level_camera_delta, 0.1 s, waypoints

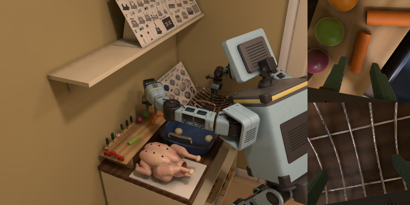R 396 1009 1828, -13 99 7, 48 0 88, 110. L -75 940 1531, 1 100 1, 97 0 -25, 40. Base. Camera 1097, -3 49 87, 100 7 0

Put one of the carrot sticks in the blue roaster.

R500500500500500500500 L501526497500502500500 B500500500
